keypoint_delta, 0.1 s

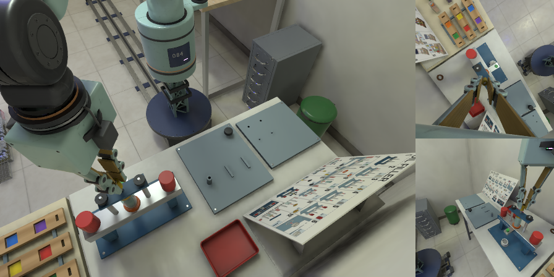R -202 484 212, 0 100 0, 17 0 99, 17. Base. Camera 764, 0 83 56, 100 0 0

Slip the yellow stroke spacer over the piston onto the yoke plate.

R500506500501500506499500494
